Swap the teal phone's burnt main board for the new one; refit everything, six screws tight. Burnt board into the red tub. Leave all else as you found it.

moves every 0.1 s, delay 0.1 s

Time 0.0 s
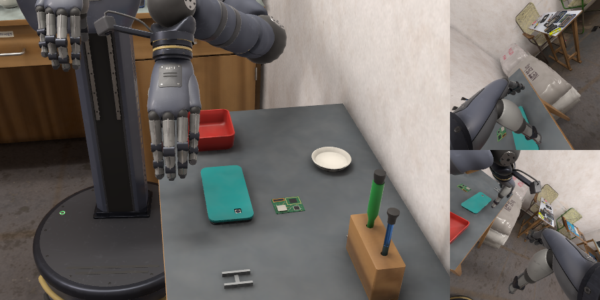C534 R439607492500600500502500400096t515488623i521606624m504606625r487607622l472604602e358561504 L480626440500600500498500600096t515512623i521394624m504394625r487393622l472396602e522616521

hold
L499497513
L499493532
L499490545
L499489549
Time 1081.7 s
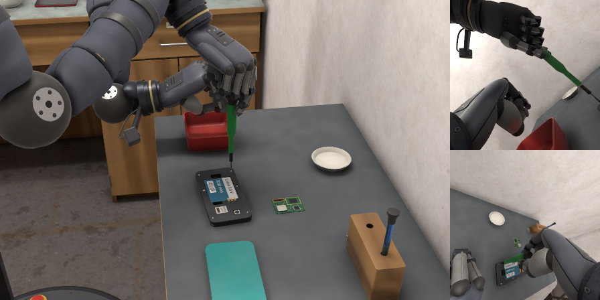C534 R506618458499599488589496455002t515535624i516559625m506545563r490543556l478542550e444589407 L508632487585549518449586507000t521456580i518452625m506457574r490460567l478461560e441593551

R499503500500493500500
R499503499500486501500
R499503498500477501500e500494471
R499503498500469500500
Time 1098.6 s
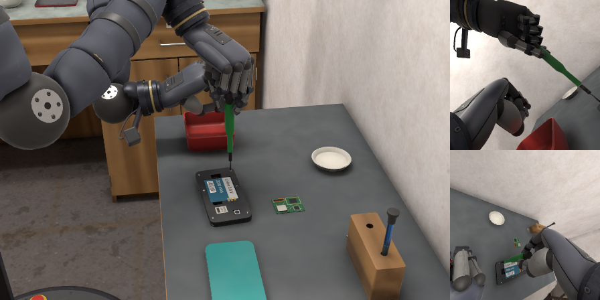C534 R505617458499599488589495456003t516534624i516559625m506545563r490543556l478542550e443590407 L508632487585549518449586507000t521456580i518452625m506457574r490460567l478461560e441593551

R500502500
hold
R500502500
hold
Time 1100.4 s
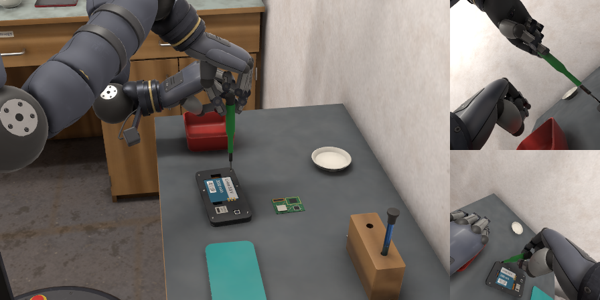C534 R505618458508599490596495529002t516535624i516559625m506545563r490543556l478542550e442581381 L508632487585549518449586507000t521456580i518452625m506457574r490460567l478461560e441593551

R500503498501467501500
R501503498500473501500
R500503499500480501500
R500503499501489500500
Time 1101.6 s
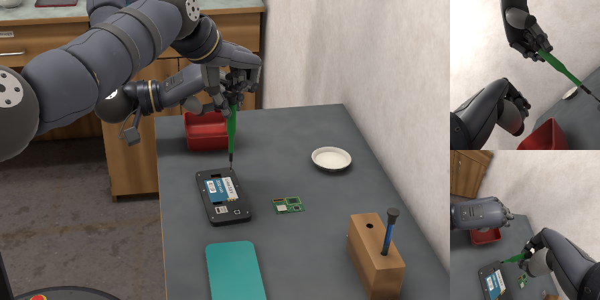C534 R506618458512599496563495578002t515535624i516560625m506545563r490543556l478542550e447569370 L508632487585549518449586507000t521456580i518452625m506457574r490460567l478461560e441593551

R501503498500466501500
R501503498500466500500
R502503499500466500500
R501503499500466501500
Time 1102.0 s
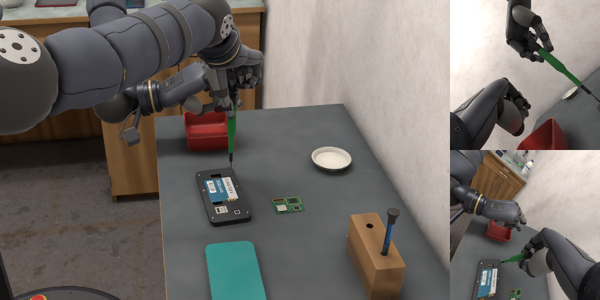C534 R506618458512599503515496599002t515535624i516560625m506545563r490543556l478542550e456557368 L508632487585549518449586507000t521456580i518452625m506457574r490460567l478461560e441593551

R501503500500466501500
R501503500500467501500
R500503500500473501500
R500502500500480500500t503518493i503482493
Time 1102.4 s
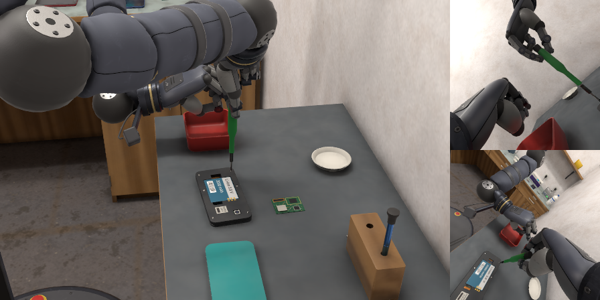C534 R506618458509599508468496595002t515535624i516560625m506545563r490543556l478542550e463557375 L508632487585549518449586507000t521456580i518452625m506457574r490460567l478461560e441593551

R500502500500489500500
hold
R500502499500499500500
hold
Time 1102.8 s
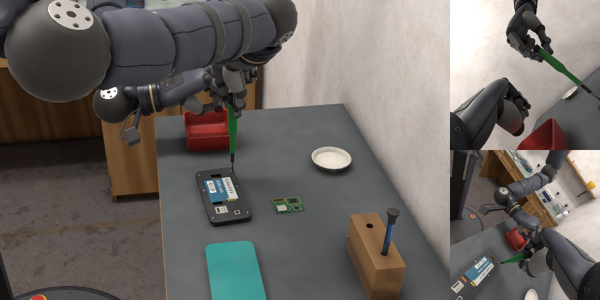C534 R506618458508599509455495589002t515535624i516560625m506545563r490543556l478542550e464557377 L508632487585549518449586507000t521456580i518452625m506457574r490460567l478461560e441593551

hold
R500501500
R499500500
R499498500
R500496500500502500500
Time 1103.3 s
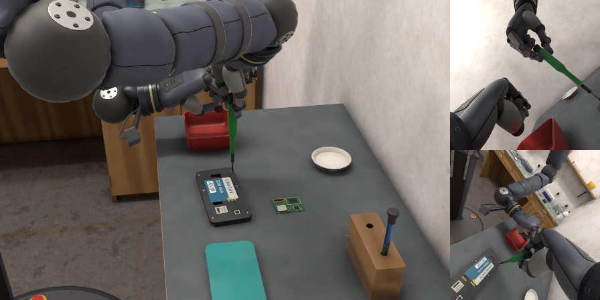C534 R506618458508599509455495589002t515535624i516560625m506545563r490543556l478542550e464557377 L508632487585549518449586507000t521456580i518452625m506457574r490460567l478461560e441593551

R499496500499511500500
R497498501498523499500
R497500501499532499500e486496479
R498500500500537500500
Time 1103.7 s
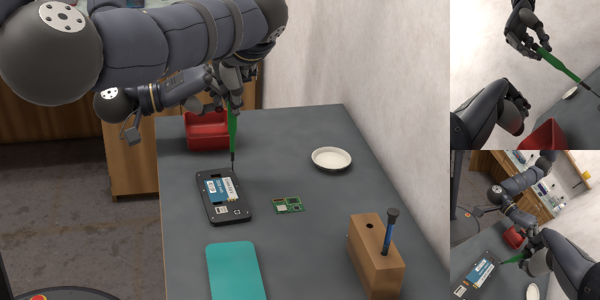C534 R506617458511599505477497597002t515535624i516560625m506545563r490543556l478542550e460556371 L508632487585549518449586507000t521456580i518452625m506457574r490460567l478461560e441593551

R498500500500540500500e482506486
R498500501500540500500
R500499502501540500500
R501500502500543500500
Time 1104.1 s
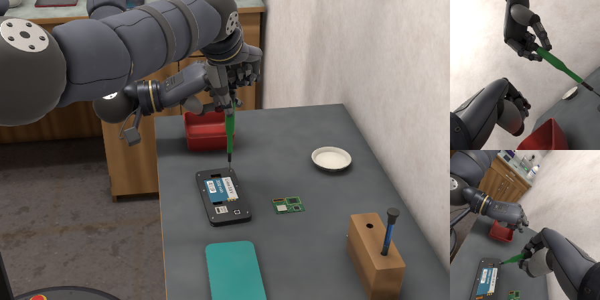C534 R505617458512599499533497594002t515535624i516560625m506545563r490543556l478542550e453560367 L508632487585549518449586507000t521456580i518452625m506457574r490460567l478461560e441593550

R500500501500547500500
R501500501500551499500
R502500501499555499500
R502500501499557500500
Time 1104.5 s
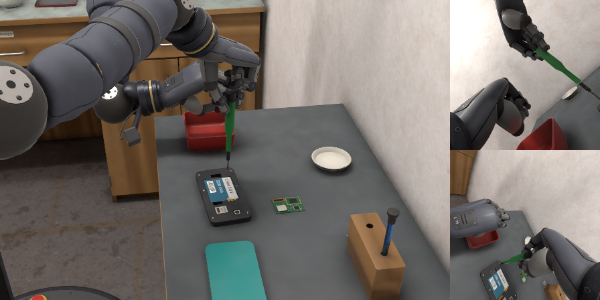C534 R505617458509599493581497559002t515535624i516560625m506545563r490543556l478542550e448571374 L508632486585549518449586507000t521456580i518452625m506457574r490460567l478461560e441593550

R501500500499557500500
R500500500499553500500e502524557
R499500501499543500500
R499501500498530501500t503517494
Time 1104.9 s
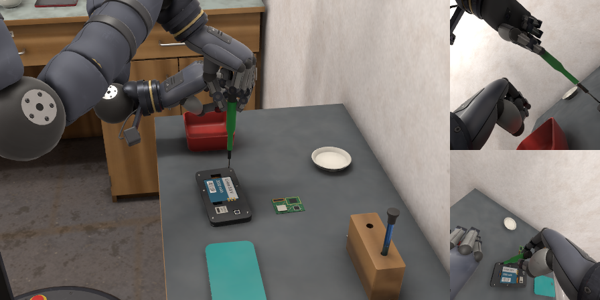C534 R506617458501599490598497482002t515535624i516560625m506545563r490543556l478542550e446585396 L508632487585549518449586507000t521456580i518452625m506457574r490460567l478461560e441593551

R500501500498516501500
R500501500
hold
hold
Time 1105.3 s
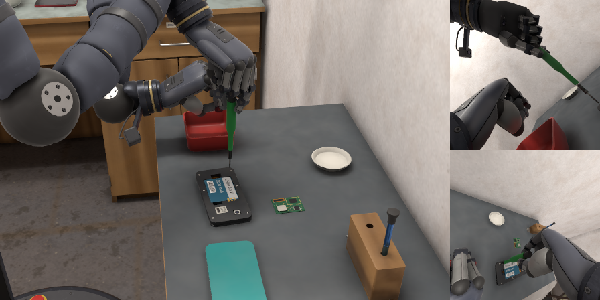C534 R506617458498599488589497455002t516535624i516560625m506545563r490543556l478542550e447588405 L508632487585549518449586507000t521456580i518452625m506457574r490460567l478461560e441593551

hold
R500501500
hold
hold
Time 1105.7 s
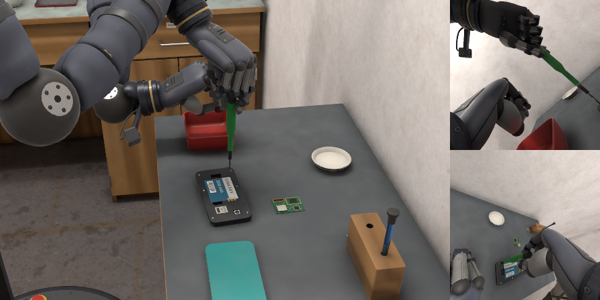C534 R506617458498599488589497455002t516535624i516560625m506545563r490543556l478542550e447588405 L508632487585549518449586507000t521456580i518452625m506457574r490460567l478461560e441593551

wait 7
R499499500500500498500
R498499500499500497500
hold
hold
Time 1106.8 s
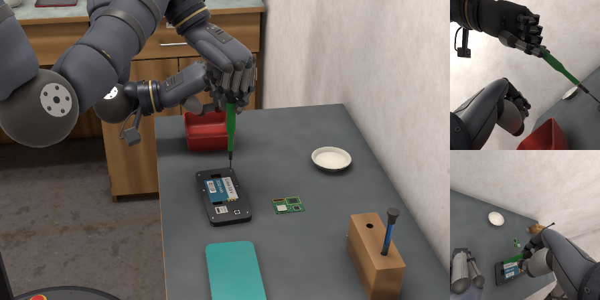C534 R505617458500599487589494455002t516535624i516560625m506545563r490543556l478542550e446588405 L508632487585549518449586507000t521456580i518452625m506457574r490460567l478461560e441593551

hold
R500501500
hold
R500502499
R500502499
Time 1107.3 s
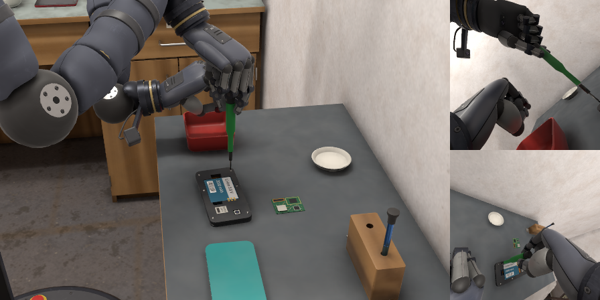C534 R505617458500599487589494455002t516535624i516560625m506545563r490543556l478542550e446588405 L508632487585549518449586507000t521456580i518452625m506457574r490460567l478461560e441593551

R500502500
hold
hold
R500499500
R500497500
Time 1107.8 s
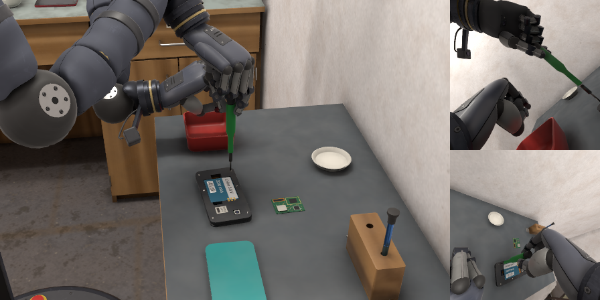C534 R505618458500599487589494455002t516535624i516560625m506545563r490543556l478542550e446588405 L508632487585549518449586507000t521456580i518452625m506457574r490460567l478461560e441593551

hold
R500500500
R500502500
R500502500
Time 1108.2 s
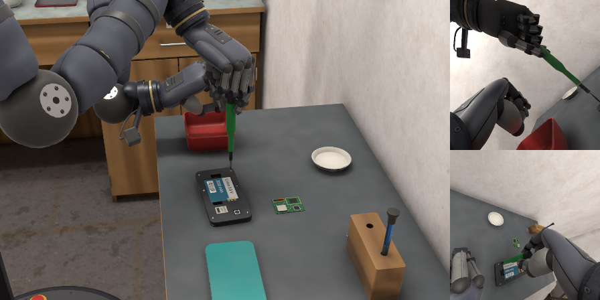C534 R505617458500599487589494455002t516535624i516560625m506545563r490543556l478542550e446588405 L508632487585549518449586507000t521456580i518452625m506457574r490460567l478461560e441593551

R500502500
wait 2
R500502500
R500503500
hold
R499503500500499500500
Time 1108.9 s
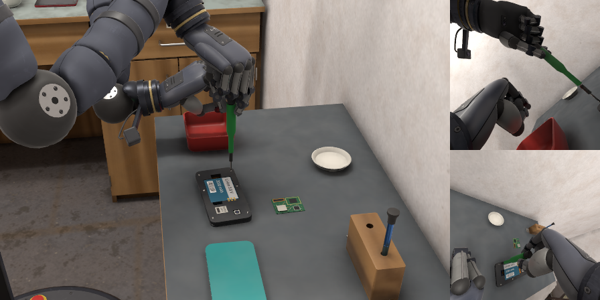C534 R505618458500599487589494455002t516535624i516560625m506545563r490543556l478542550e446588405 L508632487585549518449586507000t521456580i518452625m506457574r490460567l478461560e441593551

R499503499500493500500
R499503499500485500500
R499503498500476500500e500491470
R499503498500470500500
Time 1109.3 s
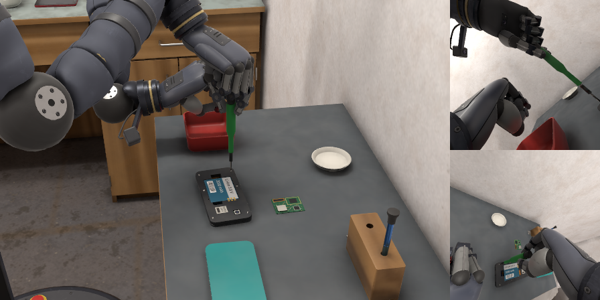C534 R505618458502599487593493465002t516535624i516560625m506545563r490543556l478542550e445588401 L508632487585549518449586507000t521456580i518452625m506457574r490460567l478461560e441593551

R500503498500467501500
R499503499500466501500
R499503499500466500500
R500503499500466500500e502477463
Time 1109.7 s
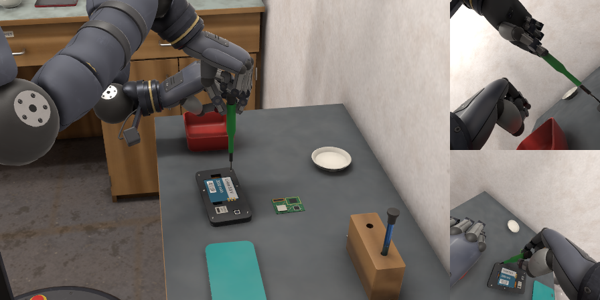C534 R505618458508599489599494510002t516535624i516560625m506545563r490543556l478542550e445582386 L508632486585549518449586507000t521456580i518452625m506457574r490460567l478461560e441593551

R500503498500465501500
R500503498500467501500t501517494i503481492
R500503498501473500500
R500503498501480500500
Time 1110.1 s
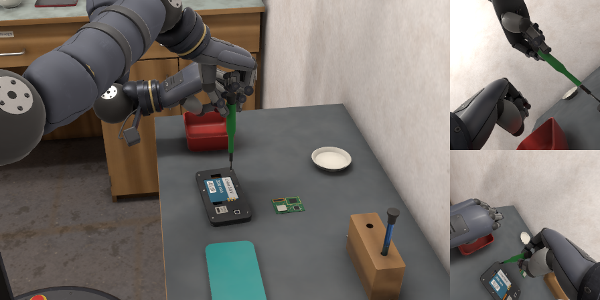C534 R505618458512599494582494556002t516535624i516559625m506545563r490543556l478542550e447572373 L508632487585549518449586507000t521456580i518452625m506457574r490460567l478461560e441593551

R500503499500489501500
hold
hold
hold
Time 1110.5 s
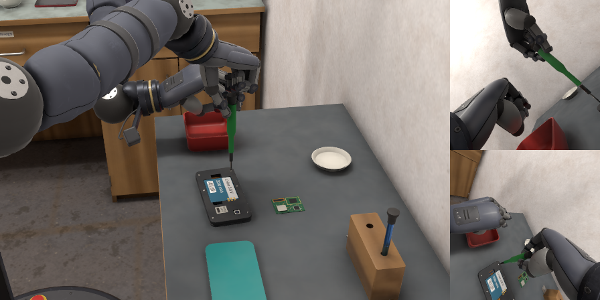C534 R506618458513599496571494571002t515535624i516559625m506545563r490543556l478542550e448567370 L508632487585549518449586507000t521456580i518452625m506457574r490460567l478461560e441593551

R499503499500493500500
R499503499500484500500
R500503498500476501500
R500503498500470501500
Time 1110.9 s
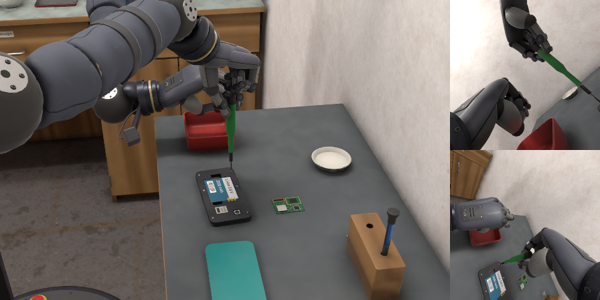C534 R505618458513599499559493581002t515535624i516559625m506545563r490543556l478542550e451562367 L508632487585549518449586507000t521456580i518452625m506457574r490460567l478461560e441593551

R501503498500467500500
R502503499500466500500
R502503498499466500500
R501503499500466501500
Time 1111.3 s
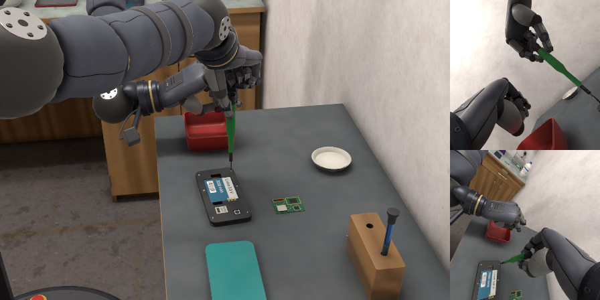C534 R505618458513599504521494598002t515535624i516559625m506545563r490543556l478542550e457553366 L508632487585549518449586507000t521456580i518452625m506457574r490460567l478461560e441593551

R500503500500466501500
R500503500500467500500
R500503500500472500500
R500503500500479501500
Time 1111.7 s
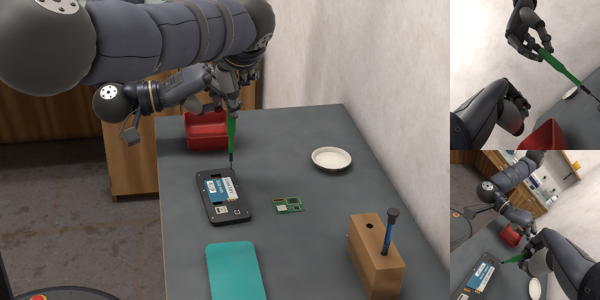C534 R506618458510599509473494596002t515535624i516559625m506545563r490543556l478542550e463552372 L508632487585549518449586507000t521456580i518452625m506457574r490460567l478461560e441593551

R500502499500489501500
hold
R500503499500499500500
hold
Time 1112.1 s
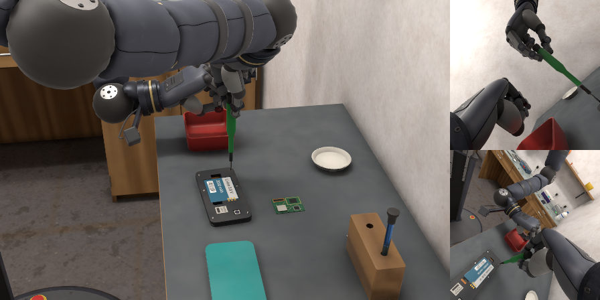C534 R506618458507599511455493589002t515535624i516559625m506545563r490543556l478542550e466553376 L508632487585549518449586507000t521456580i518452625m506457574r490460567l478461560e441593551

hold
R500503500500493500500
R500503500499485500500
R501503500499476500500
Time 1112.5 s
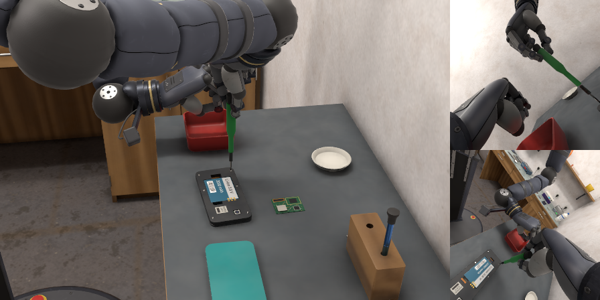C534 R506618458507599512449493586002t515535624i516559625m506545563r490543556l478542550e467553378 L508632487585549518449586507000t521456580i518452625m506457574r490460567l478461560e441593551

R501503499499470500500e518496528
R501503500500467501500
R501503500500466501500
R500503500500465500500
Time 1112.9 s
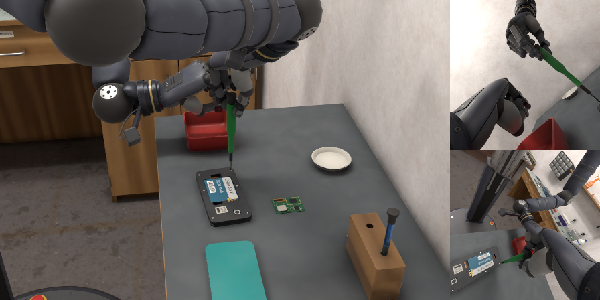C534 R506618458502599513421494561002t515535624i516559625m506545563r490543556l478542550e473552387 L508632487585549518449586507000t521456580i518452625m506457574r490460567l478461560e441593551

R500503500499465500500
R500503500499466500500e513492536
R500503500499467500500
R500503500499472500500
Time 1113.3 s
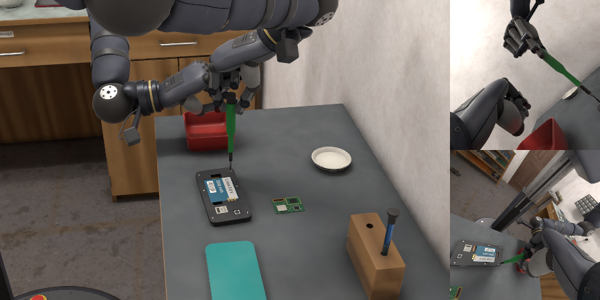C534 R506618458495599513401494510002t515535624i516559625m506545563r490543556l478542550e480549405 L508632487585549518449586507000t521456580i518452625m506457574r490460567l478461560e441593550

R500502500499480500500
R500503499500489500500
R500503499500496500500
Rt503517494i503482493
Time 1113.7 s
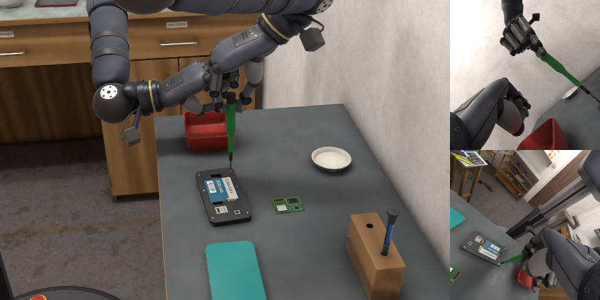C534 R506618459492599511401494485002t515535624i516559625m506545563r490543556l478542550e481548410 L508632487585549518449586507000t521456580i518452625m506457574r490460567l478461560e441593550

hold
hold
R500501500
R500500500
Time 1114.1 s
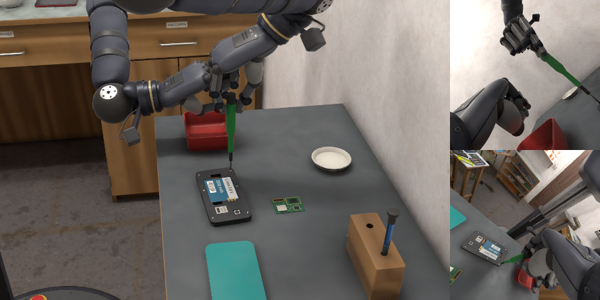C534 R506618458492599511401494485002t516535624i516559625m506545563r490543556l478542550e481548410 L508632487585549518449586507000t521456580i518452625m506457574r490460567l478461560e441593550

R500498499
R500496499500502500500
R500496499500511500500
R500498499500524500500
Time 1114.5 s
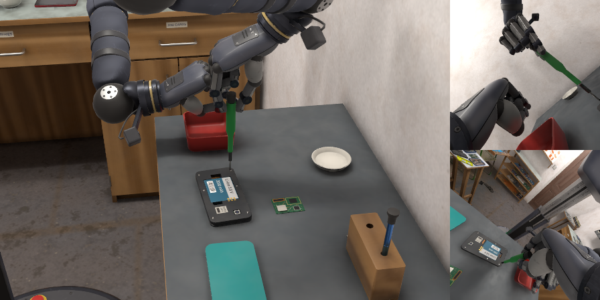C534 R506617458492599510401494486002t516535624i516559625m506545563r490543556l478542550e481548409 L508632487585549518449586507000t521456580i518452625m506457574r490460567l478461560e441593550

R499500498500539501500e490506463
R499500498501550500500
R499500498501555500500e477508443
R498500499501556500500
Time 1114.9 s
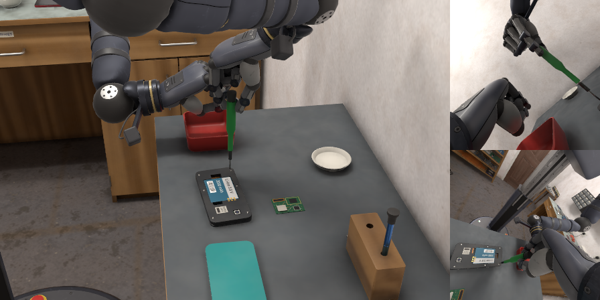C534 R506617458500599513412494547002t516535624i516559625m506545563r490543556l478542550e474551388 L508632487585549518449586507000t521456580i518452625m506457574r490460567l478461560e441593551

R498500500500556500500
R498499501500555500500e471498454
R498499501501549499500
R499500501501541499500
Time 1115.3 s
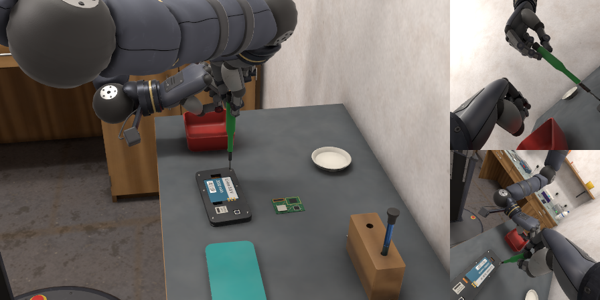C534 R506617458509599508474494596002t516535624i516559625m506545563r490543556l478542550e462551370 L508632487585549518449586507000t521456580i518452625m506457574r490460567l478461560e441593551

R498500501501537500500e482506484
R498500502501536500500e476523491
R498500502500537500500e470538499
R499499501500538500500
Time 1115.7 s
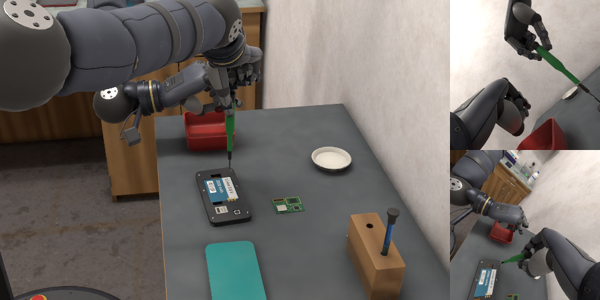C534 R505617458512599503528494596002t516535624i516559625m506545563r490543556l478542550e453559366 L508632487585549518449586507000t521456580i518452625m506457574r490460567l478461560e441593551

R500500501500543499500
R501500501499549499500
R502500501499553500500
R502500502499556500500
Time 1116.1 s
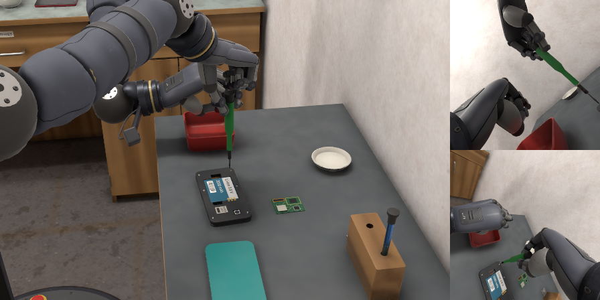C534 R505617458512599496575494566002t516535624i516559625m506545563r490543556l478542550e446571371 L508632486585549518449586507000t521456580i518452625m506457574r490460567l478461560e441593551

R501500502499557499500
R500500501499557499500
R499500501499549500500e503518557
R499500502499537501500e509507543
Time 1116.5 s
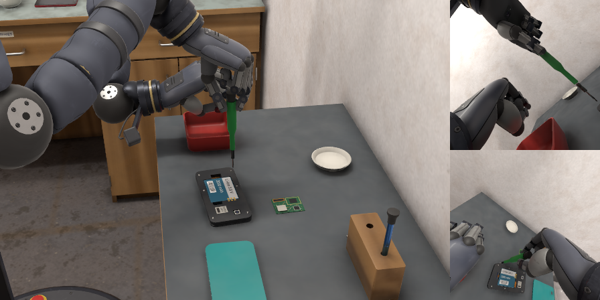C534 R506617458506599489599493490002t516535624i516559625m506545563r490543556l478542550e442587394 L508632487585549518449586507000t521456580i518452625m506457574r490460567l478461560e441593551

R500500501498522501500
R500501500499509501500
hold
R499501499499500500500
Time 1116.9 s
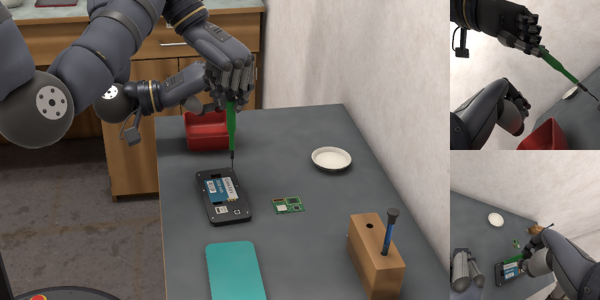C534 R505617458501599487589493455002t516535624i516559625m506545563r490543556l478542550e444589406 L508632487585549518449586507000t521456580i518452625m506457574r490460567l478461560e441593551

hold
hold
R501500501501500501500
R501500500501500503500
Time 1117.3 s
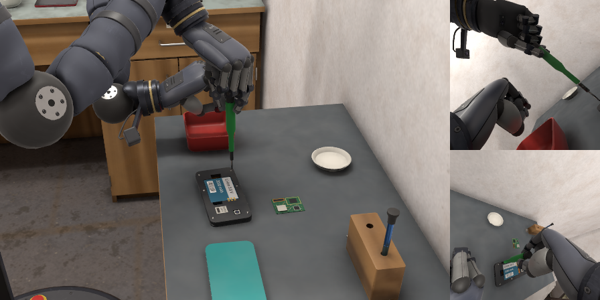C534 R505617458501599486589493455002t516535624i516559625m506545563r490543556l478542550e444589406 L508632487585549518449586507000t521456580i518452625m506457574r490460567l478461560e441593551

hold
R500500500t501517494
hold
hold
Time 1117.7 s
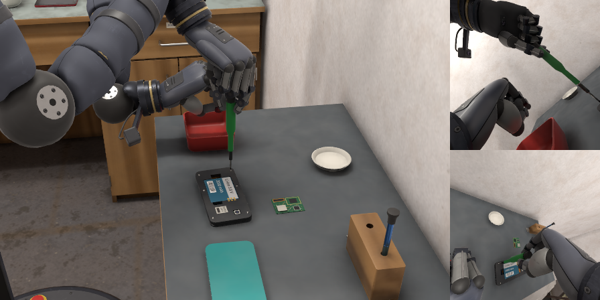C534 R505617458498599487589496455002t516535624i516559625m506545563r490543556l478542550e445589407 L508632487585549518449586507000t521456580i518452625m506457574r490460567l478461560e441593551

R500501500
hold
R500502500
R500502500
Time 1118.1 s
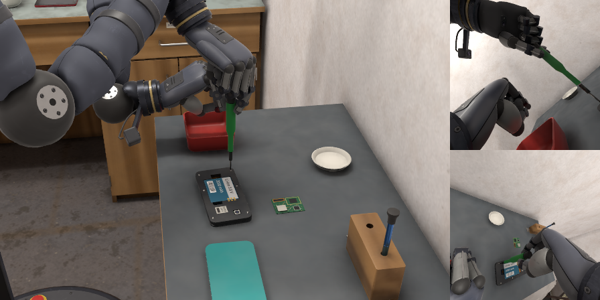C534 R505617458498599487589496455002t516535624i516559625m506545563r490543556l478542550e445589407 L508632487585549518449586507000t521456580i518452625m506457574r490460567l478461560e441593551

hold
R499501500
hold
hold
hold
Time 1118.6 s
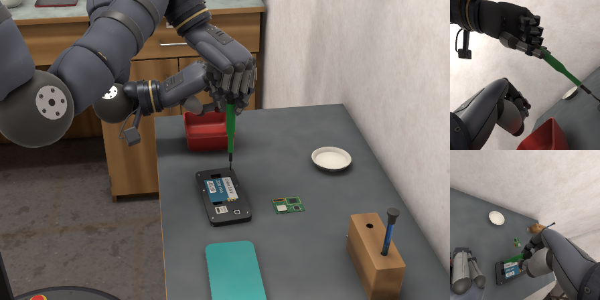C534 R505618458498599487589496455002t515535624i516559625m506545563r490543556l478542550e445589407 L508632487585549518449586507000t521456580i518452625m506457574r490460567l478461560e441593551

R500499500
R500497500
hold
hold
hold
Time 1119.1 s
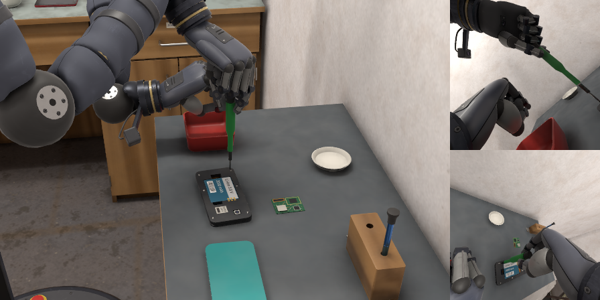C534 R505617458498599487589496455002t515535624i516559625m506545563r490543556l478542550e445589407 L508632487585549518449586507000t521456580i518452625m506457574r490460567l478461560e441593551

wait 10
R501500500
R501501500
hold
R500502500
R500502500
